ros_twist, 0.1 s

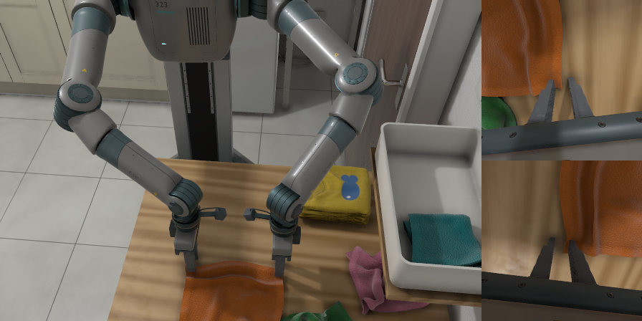R 689 42 17, 7 0 -100, 100 -7 7, 27. L 701 277 15, 7 -1 -100, -100 6 -7, 27. Base. Camera 1388 198 1184, -68 -2 -74, -2 100 -1

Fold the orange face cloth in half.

right_twist: {linear: {x: -0.011, y: 0.002, z: 0.037}, angular: {x: 0.00, y: 0.13, z: 0.00}}
right_gripper: {position: 0.036}
left_twist: {linear: {x: -0.011, y: -0.001, z: 0.037}, angular: {x: 0.02, y: 0.10, z: 0.00}}
left_gripper: {position: 0.036}
cmd_vel: {linear: {x: 0.000, y: 0.000}, angular: {z: 0.00}}
